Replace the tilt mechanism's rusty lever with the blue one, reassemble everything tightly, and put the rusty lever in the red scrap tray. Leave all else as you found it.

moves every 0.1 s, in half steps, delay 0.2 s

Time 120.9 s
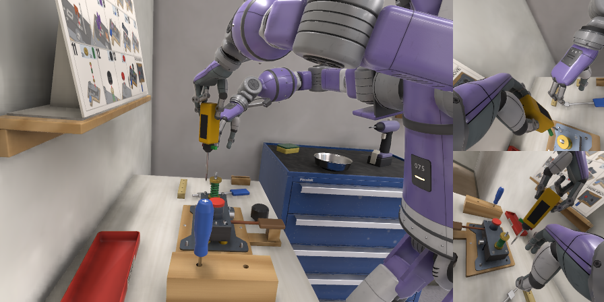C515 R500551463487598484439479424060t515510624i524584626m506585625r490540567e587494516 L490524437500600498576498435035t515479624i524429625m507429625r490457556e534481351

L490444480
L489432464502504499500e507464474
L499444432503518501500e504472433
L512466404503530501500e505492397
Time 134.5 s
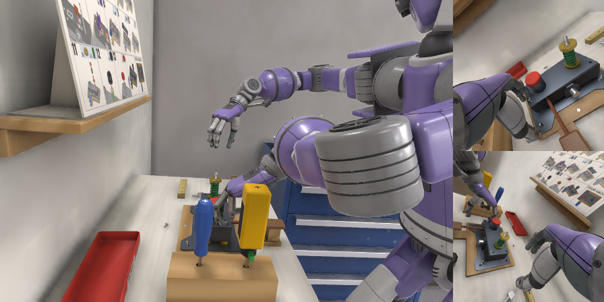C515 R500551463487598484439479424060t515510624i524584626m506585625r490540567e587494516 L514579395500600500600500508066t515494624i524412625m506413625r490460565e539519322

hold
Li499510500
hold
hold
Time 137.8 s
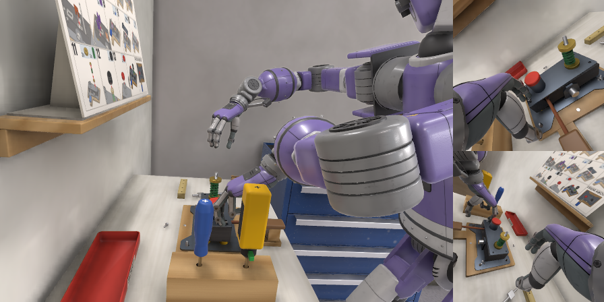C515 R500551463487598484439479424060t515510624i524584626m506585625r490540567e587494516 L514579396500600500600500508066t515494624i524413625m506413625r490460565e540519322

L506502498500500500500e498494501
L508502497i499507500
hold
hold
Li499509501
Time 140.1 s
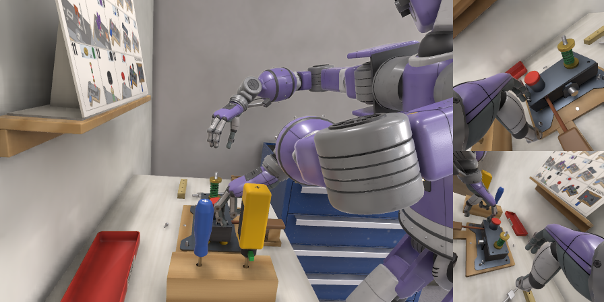C515 R500552463487598484439479424060t515510624i524584626m506585625r490540567e587494516 L515579395500600500600500508067t515494624i524411625m506413625r490460565e539518322

L498498497i498515499
L501488494
L503476493i498511500
L502466489
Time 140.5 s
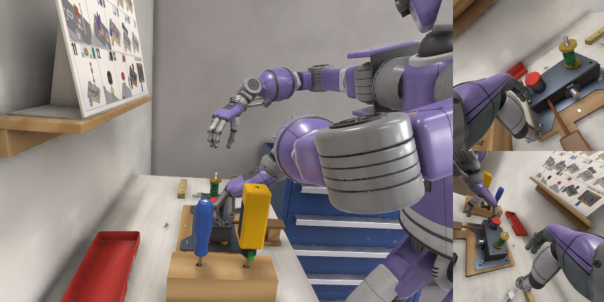C515 R500552463487598484439479424060t515510624i524584626m506585625r490540567e587494516 L513579395500600500600500508065t515494624i523416625m506413625r490460565e539518322

L498460489i500498500
L496464491i502489500
L497476495i502488500
L501490497
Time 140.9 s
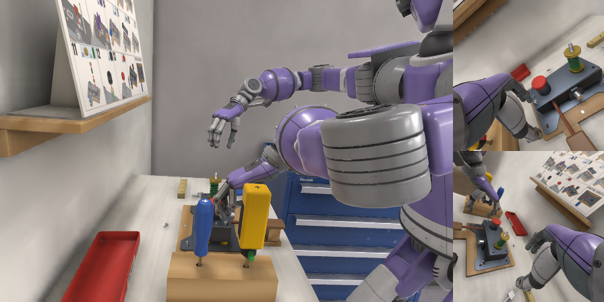C515 R501551463487598484439479424060t515510624i524584626m506585625r490540567e587494516 L514573393500600500600500508060t515494624i522425625m506413625r490460565e539515320

hold
hold
hold
hold
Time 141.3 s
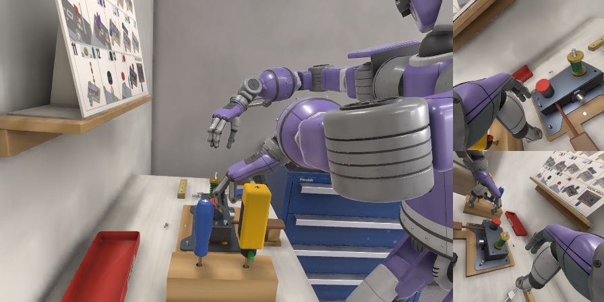C515 R500551463487598484439479424060t515510624i524584626m506585625r490540567e587494516 L514570393500600500600500508066t515494624i524413625m506413625r490460565e539514319

hold
hold
hold
hold
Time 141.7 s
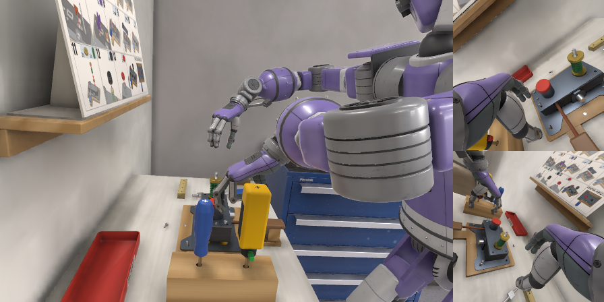C515 R500551463487598484439479424060t515510624i524584626m506585625r490540567e587494516 L513570393500600500600500508066t515494624i524413625m506413625r490460565e539514319

hold
hold
hold
hold
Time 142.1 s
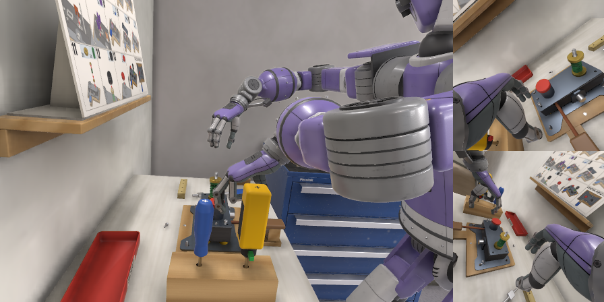C515 R500551463487598484439479424060t515510624i524584626m506585625r490540567e587494516 L513570393500600500600500508066t515494624i524413625m506413625r490460565e539514319

hold
hold
hold
Li500499500
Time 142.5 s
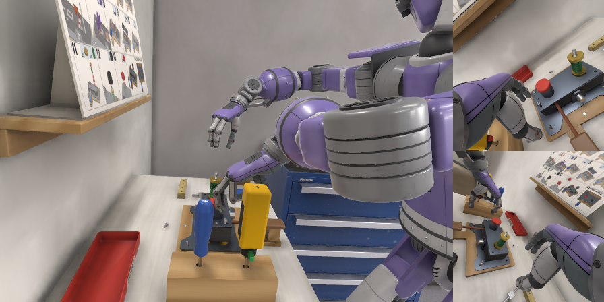C515 R500551463487598484439479424060t515510624i524584626m506585625r490540567e587494516 L513570393500600500600500508066t515494624i524413625m506413625r490460565e539514319

Lt500503501i499495501m499509498
Lt500509501i496489501m498527486
Lt500515499i494485499m499541463
Lt500514498i493487498m501531457
Lm501514470
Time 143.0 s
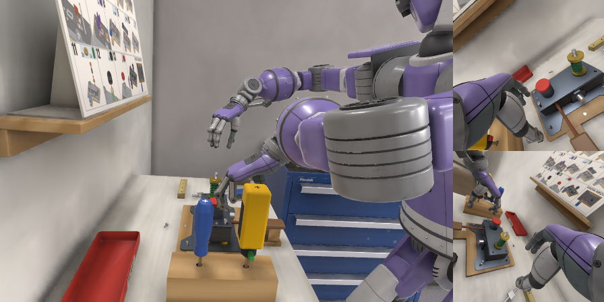C515 R500551463487598484439479424060t515510624i524584626m506585625r490540567e587494516 L513570393500600500600500508067t515500625i521404626m505433616r490460565e539514319

Lm501503488
Lm500501494
Lm500500495
hold
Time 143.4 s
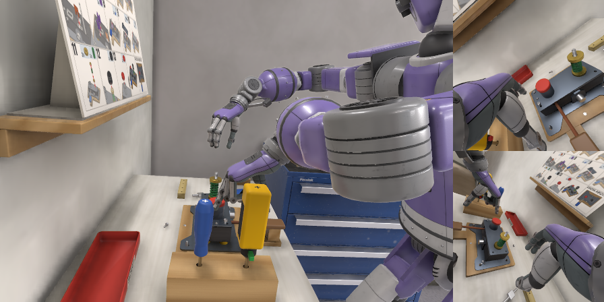C515 R500551463487598484439479424060t515510624i524584626m506585625r490540567e587494516 L513570393500600500600500508071t515512623i515396624m506456579r490460565e539514319

L497500499498498501500t500491501i500504501
L496500501498492501500t500486501i500509501e495494510
L491502504500484500500t500485501i500512501
L484504508500470500500t500487500
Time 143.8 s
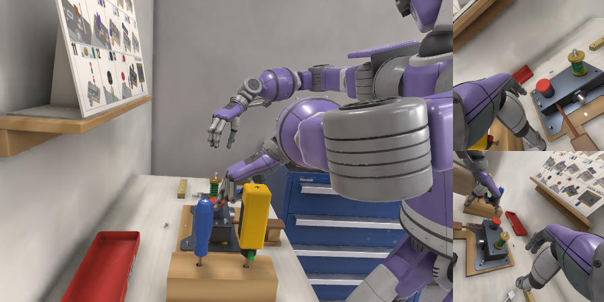C515 R500551463487598484439479424060t515510624i524584626m506585625r490540567e587494516 L513570393500600500600500509063t515507624i515400626m506456574r490460565e539514319

L478506510500456500500t500487500
L474506512500446500500t500486500i500506499
L476510511500448500500t500488500i500509499e495518558
L482512509500462500500t500490500i500510500
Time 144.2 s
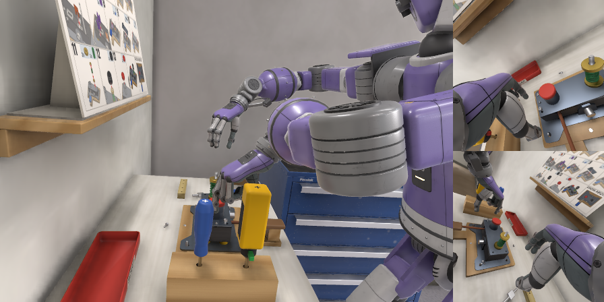C515 R500551463487598484439479424060t515510624i524584626m506585625r490540567e587494516 L509570394500600500594500533041t515489624i515410626m506456574r490460565e537515326

L489514505498476501500t500492500i500511500
L494518502499488503500t500492500i500512500
L498518501t500493500i500512500
L500514500500500500500t500498500i500506500
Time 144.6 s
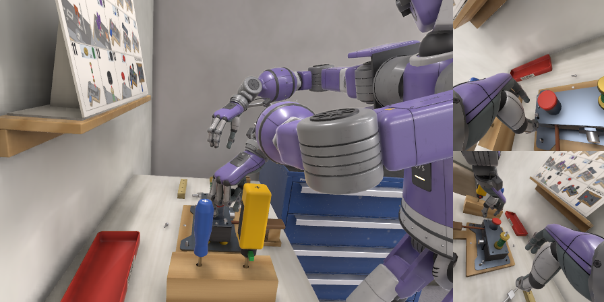C515 R500551463487598484439479424060t515510624i524584626m506585625r490540567e587494516 L506573396500600499583500556022t515477624i515424626m506456574r490460565e537519335

Lt500498500i500506500
Lt500495498i500507498
Lt500501500i500501500
Lt500495499i500506499
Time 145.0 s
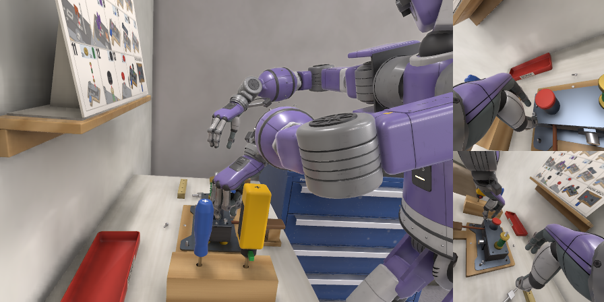C515 R500551463487598484439479424060t515510624i524584626m506585625r490540567e587494516 L506575396500600499583501557012t515472624i516433626m506456574r490460565e537520336

Lt501483495i502517494m500500497r500500498
Lt500502500i499499500m500500499r500500499
L500504500t500506502i499493502m500500501r500500501
L500510500
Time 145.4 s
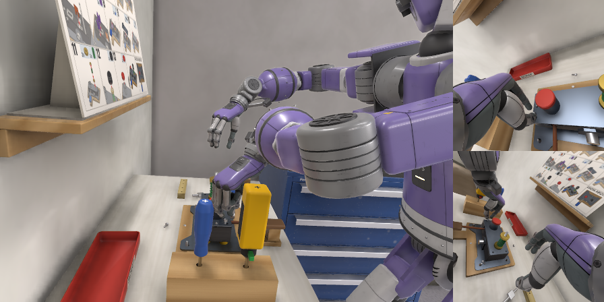C515 R500551463487598484439479424060t515510624i524584626m506585625r490540567e587494516 L506575396500600499583501556000t516461622i517446622m506456572r490460565e537520336

L500514500
L498512501502500499500
L498512501
L500510500
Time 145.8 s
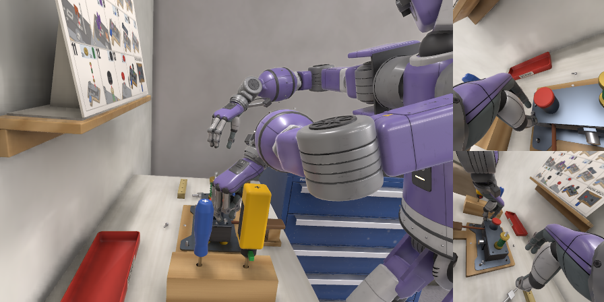C515 R500551463487598484439479424060t515510624i524584626m506585625r490540567e587494516 L506577396500600499583501556010t515471625i515436625m506456574r490460566e538521336

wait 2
L500500500
hold
Lt500494500i500504500
Lt500493500i501505500
Lt500493500i501505500
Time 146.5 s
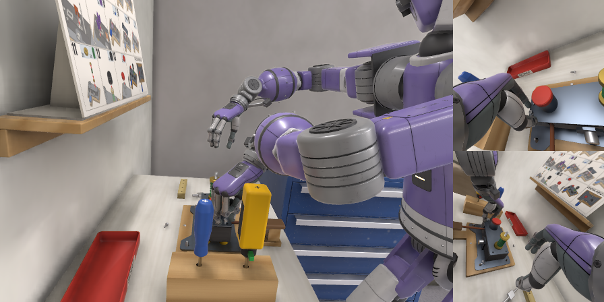C515 R500551463487598484439479424060t515510624i524584626m506585625r490540567e587494516 L506579396500600500583500556010t515471625i515436625m506456574r490460566e538522336

Lt500494500i501505500
Lt500496500i500505500
Lt500498499i500502499
Lt500494498i500505498m500500499r500500499
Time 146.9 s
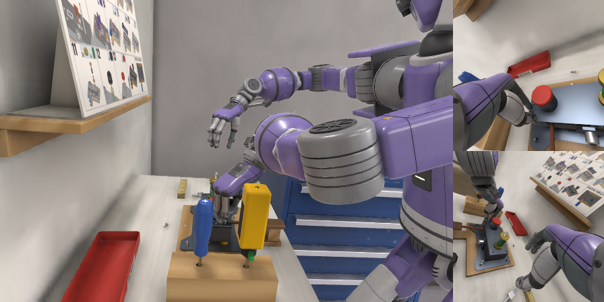C515 R500551463487598484439479424060t515510624i524584626m506585625r490540567e587494516 L506579396500600500583500556000t515464625i516441626m506456574r490460566e538522336

Lt501490496i501508497m500500497r500500497
Lt501491497
Lm500500497r500500497
Lt501495499i501505499m500500497r500500497
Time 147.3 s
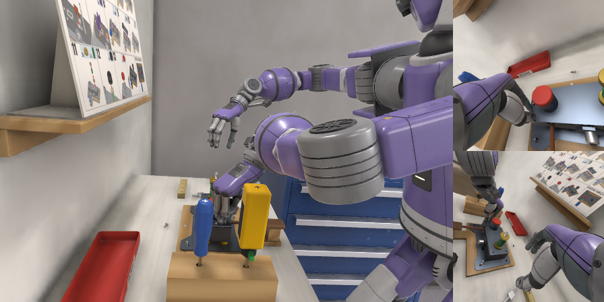C515 R500551463487598484439479424060t515510624i524584626m506585625r490540567e587494516 L506579396500600500583500556000t515463624i516443625m506456573r490460565e538522336

Lt501496499i501504499m500500497
L500500500m500500497r500499498
hold
Lt500496499
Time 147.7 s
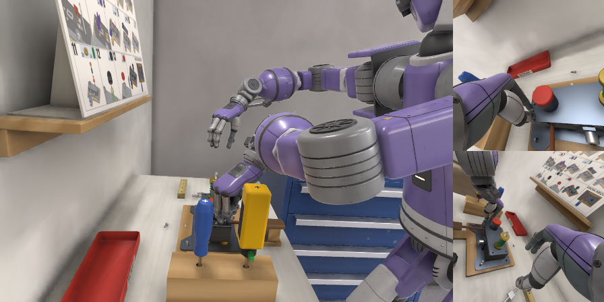C515 R500551463487598484439479424060t515510624i524584626m506585625r490540567e587494516 L506579396500600500583500556000t515462624i516442626m506456569r490460561e538522336

hold
L500498500
L500494500
L500492500
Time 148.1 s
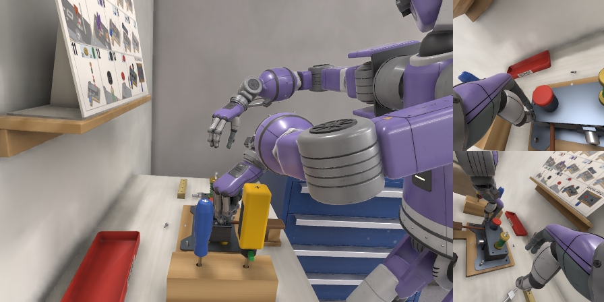C515 R500551463487598484439479424060t515510624i524584626m506585625r490540567e587494516 L506579396500600500583500556000t515463624i516443626m506456568r490459560e538522336

L500492500
L500494500
L500496500
hold
